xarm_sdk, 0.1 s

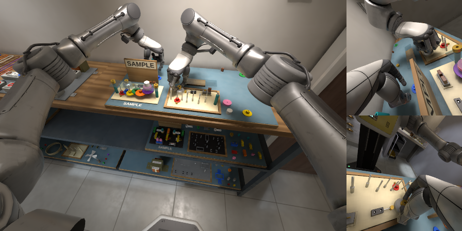R 657 73 909, 0 0 -100, -77 63 0, 6, tips 17 35 123, 19 66 124, 6 47 80, -11 44 71. L 771 207 933, 0 0 -100, -26 97 0, 12, tips 15 -31 134, 16 -71 135, 7 -47 80, -11 -43 71. Base. Camera 136 16 1296, 67 11 -74, 16 -99 0
right.set_servo_cartesian([656.6, 73.3, 909.4, -179.9, 0.0, -129.3])
right.set_gripper_position(45)
right.move_thumb(17.0, 34.7, 122.9)
right.move_index(18.6, 66.2, 124.0)
right.move_middle(6.4, 46.7, 80.4)
right.move_ring(-10.5, 43.9, 71.2)
left.set_servo_cartesian([770.7, 207.2, 932.5, -179.8, -0.2, -165.1])
left.set_gripper_position(96)
left.move_thumb(15.4, -31.0, 134.0)
left.move_index(16.2, -70.6, 135.4)
left.move_middle(7.2, -47.3, 80.3)
left.move_ring(-10.5, -43.4, 70.8)
base.move(0.0, 0.0, 0.0)

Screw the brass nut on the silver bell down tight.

right.set_servo_cartesian([655.9, 71.6, 908.4, -179.8, -0.2, -156.0])
right.set_gripper_position(0)
right.move_thumb(18.5, 46.9, 118.9)
right.move_index(19.7, 59.0, 120.4)
right.move_middle(6.4, 46.7, 76.4)
right.move_ring(-10.5, 43.9, 68.7)
left.set_servo_cartesian([770.8, 206.0, 932.7, -179.9, -0.2, -165.1])
left.set_gripper_position(98)
left.move_thumb(15.2, -30.9, 134.0)
left.move_index(16.0, -70.4, 135.3)
left.move_middle(7.1, -47.4, 80.0)
left.move_ring(-10.6, -43.5, 70.7)
